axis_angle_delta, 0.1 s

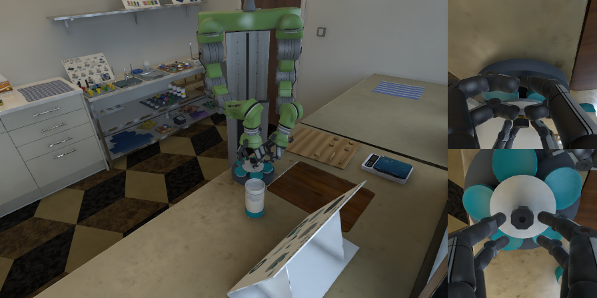R 529 -24 79, 0 0 -100, 57 82 0, 40, tips 18 -28 147, 18 28 147, -18 28 147, -18 -27 147. L 471 66 39, 22 -40 -89, 88 48 1, 0, tips 0 0 147, 18 -11 108, -18 -11 108, -18 11 108. Base. Camera 1484 -105 759, -84 -3 -54, -1 100 -5

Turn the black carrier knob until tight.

right position: 0.3 0.8 -0.1; rotation: 0.00 0.00 1.00 28.0; thumb: 0.0 0.0 0.0; index: 0.0 -0.1 0.0; middle: 0.0 0.0 0.0; ring: 0.0 0.0 0.0
left position: -0.1 0.0 -0.3; rotation: 0.49 0.87 -0.03 0.3; thumb: 0.2 0.4 0.2; index: 0.0 -0.1 0.1; middle: 0.0 0.0 0.0; ring: 0.0 0.0 0.0
